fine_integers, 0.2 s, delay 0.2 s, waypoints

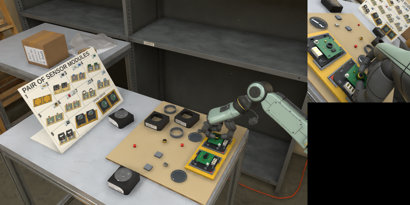R 499 -186 37, 0 0 -100, 100 7 0, 9, tips 16 34 128, 25 72 128, 8 53 79, -14 51 71. Base. Camera 416 696 829, 30 -76 -58, -94 -34 -3
49946,-18618,3710,21427,22922,23,888,1574,3432,12810,2472,7162,12774,830,5299,7941,-1418,5072,7063,0,0,0

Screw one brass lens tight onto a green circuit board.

50225,-18689,3711,14377,27951,-35,1345,2137,3551,12848,2230,8224,13110,829,5265,8883,-1319,4910,7820,73,1,0
